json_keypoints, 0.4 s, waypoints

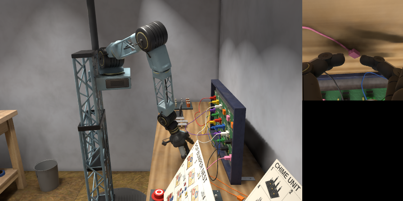R 480 -324 35, 42 -5 -90, 24 97 6, 30, tips 0 -28 158, 30 123 158, 0 25 160, -30 124 157. Base. Camera 187 -1568 753, 7 96 -28, 100 -9 -5
{"arm": {"points": [428.7, -318.3, 143.6, 473.6, -348.1, 33.6, 485.5, -300.0, 36.6], "thumb": [0.0, -27.9, 158.2], "index": [30.3, 123.2, 158.4], "middle": [0.0, 25.0, 160.3], "ring": [-30.3, 124.4, 156.9]}, "base": [0.0, 0.0, 0.000]}

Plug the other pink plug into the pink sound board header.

{"arm": {"points": [437.0, -350.2, 143.0, 490.9, -354.1, 33.0, 478.3, -306.5, 36.2], "thumb": [0.0, -27.5, 158.3], "index": [30.3, 125.1, 157.0], "middle": [0.0, 24.7, 160.4], "ring": [-30.3, 124.5, 156.8]}}
